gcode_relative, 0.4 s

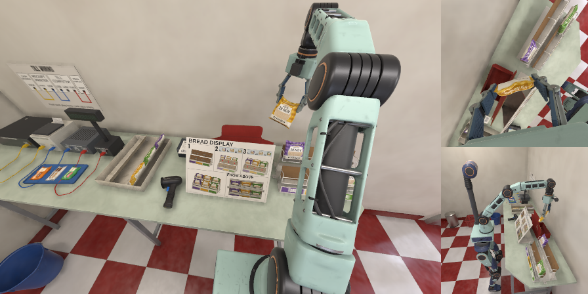R 621 -84 416, 3 -1 -100, -71 -70 -2, 88. Base. Camera 1 144 726, 71 8 -70, 12 -99 0

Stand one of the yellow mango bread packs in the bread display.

G91 G1 X0.0 Y0.0 Z0.0 A0.0 B0.0 C0.0 S87.2
M100 (base) 0.4 -12.8 0.0
